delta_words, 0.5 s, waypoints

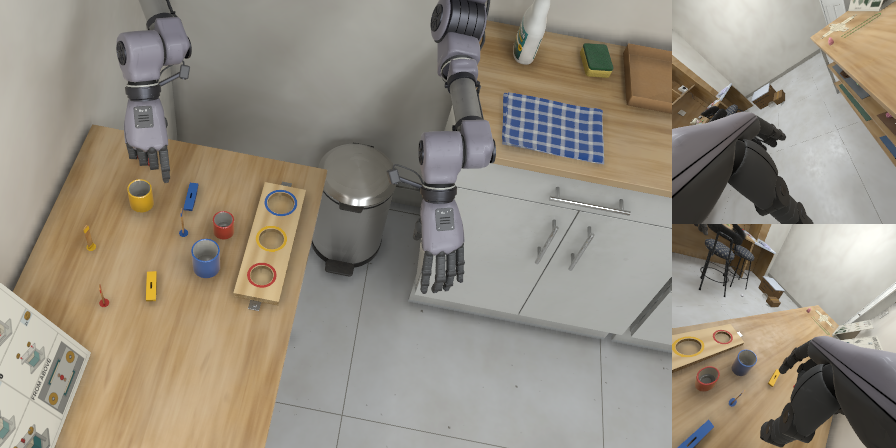R -229 1236 1005, 0 100 0, 19 0 -98, 45, tips 15 5 125, 24 87 126, 5 43 73, -11 40 66, -27 38 59. L 289 1250 814, 0 100 0, -15 0 99, 96, tips 15 12 123, 26 -105 124, 5 -106 125, -16 -106 122, -40 -102 103. Base. Camera 1452, 8 81 58, 100 -10 0

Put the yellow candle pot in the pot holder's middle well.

R left 66 down 134 away 49 ccw 2 open 5t500497500i500504500m500500501r500501501l500500501 L right 0 B500500500
